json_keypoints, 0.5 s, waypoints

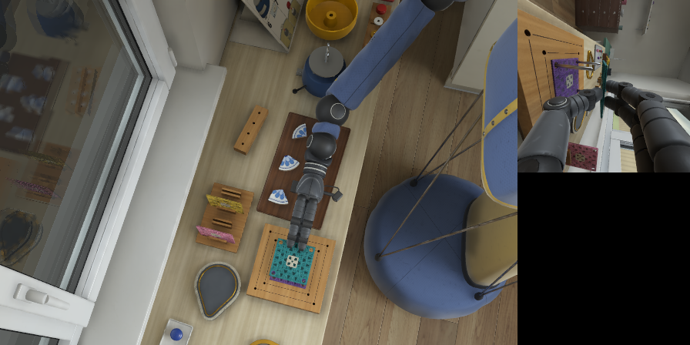R 527 240 114, 11 98 -14, -1 14 99, 0, tips 0 -12 176, 15 10 177, -15 10 178. Camera 506 577 1625, 9 -32 -94, -99 -15 -5
{"arm": {"points": [513.8, 121.7, 130.5, 527.5, 238.4, 104.3, 527.3, 241.1, 124.1], "thumb": [0.0, -11.8, 175.9], "index": [15.2, 10.4, 177.5], "middle": [-15.2, 9.6, 177.7]}}

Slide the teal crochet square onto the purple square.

{"arm": {"points": [514.1, 121.2, 115.5, 527.9, 237.9, 89.3, 527.7, 240.6, 109.1], "thumb": [0.0, -3.3, 172.1], "index": [15.2, 4.7, 175.2], "middle": [-15.2, 2.4, 174.6]}}
